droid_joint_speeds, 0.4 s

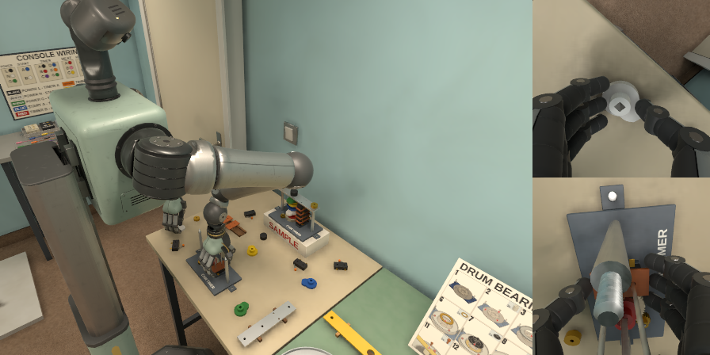R joints 75 11 -127 114 -58 -28 11, 272 -56 49, -3 0 -100, -100 2 3, 57, tips 0 -39 145, 23 32 146, 0 36 147, -23 31 146. L joints 68 55 -125 119 -45 -33 -3, 270 265 25, -4 -2 -100, 83 56 -5, 29, tips 0 24 145, 23 -21 147, 0 -23 147, -23 -21 147. Torso joints 938. Base. Camera -138 -809 939, 54 65 -53, 77 -64 0

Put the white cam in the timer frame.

[0.10, 0.02, 0.07, 0.14, -0.11, 0.05, 0.12, 0.44, 0.000, -0.022, 0.000, 0.000, 0.026, 0.000, 0.000, 0.016, 0.000, 0.000, 0.025, 0.000, 0.00, 0.00, 0.00, -0.01, 0.00, 0.01, -0.01, 0.89, 0.000, -0.001, -0.005, 0.000, 0.000, -0.002, 0.000, -0.004, -0.002, 0.000, 0.001, -0.002, 0.000, 0.000, 0.000, 0.000]
